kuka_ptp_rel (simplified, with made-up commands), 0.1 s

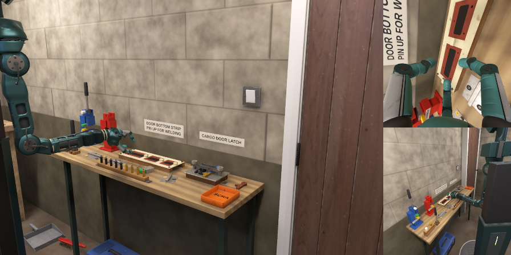R joints -43 -4 96 -86 -2 -84, 439 352 95, 51 61 -60, -55 -30 -78, 55, tips 0 -36 152, 31 18 153, -31 18 152. Torso joints 762. Base. Camera 907 -1239 577, -8 97 -23, 100 8 -1

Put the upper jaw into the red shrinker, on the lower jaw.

PTP_REL {A1 1.30, A2 0.11, A3 -0.17, A4 1.91, A5 0.82, A6 -2.54}
